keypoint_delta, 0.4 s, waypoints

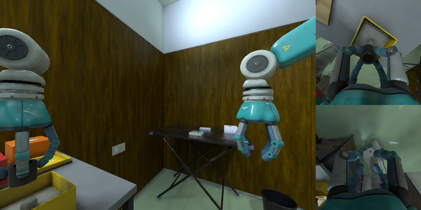R 247 119 306, -4 100 -2, 15 -1 -99, 36, tips 0 -25 123, 25 0 123, 0 25 123, -25 0 123. L -259 118 233, 0 100 0, -73 0 68, 32, tips 0 22 122, 22 0 122, 0 -23 122, -23 0 122. Base. Head 0 0. Camera 242, 0 0 100, 100 0 0

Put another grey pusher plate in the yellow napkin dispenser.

R499499501501501495499501504t500500500i500500500m500500500r500500500 L503517505506500487494500518t500485493i479502490m499523488r521502490 B500500500
